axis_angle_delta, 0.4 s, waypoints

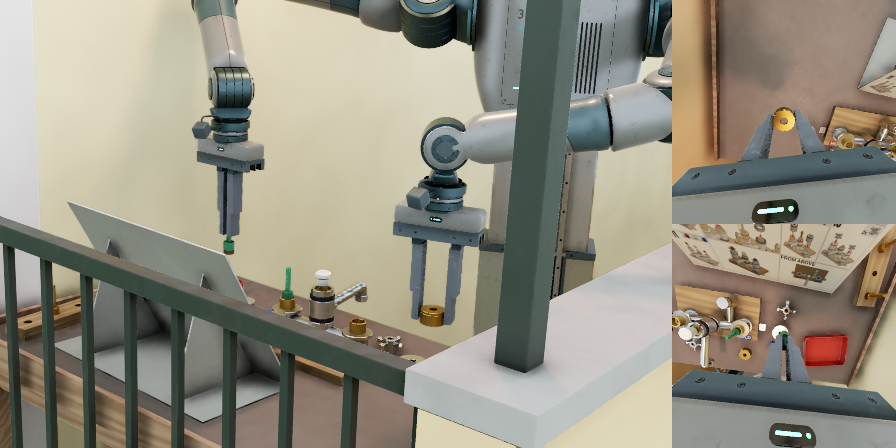R 262 -566 189, 0 1 -100, -48 -88 -1, 8. L 551 -157 173, 0 0 -100, -18 -98 0, 39. Base. Camera 1998 -38 701, -95 -18 -26, -20 98 4

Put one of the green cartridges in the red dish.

right position: -8.9 -6.4 -7.2; rotation: -0.97 0.21 -0.09 0.4; gripper: 0.0
left position: 0.0 0.0 0.0; gripper: 2.6
base: 0.0 0.0 0.0
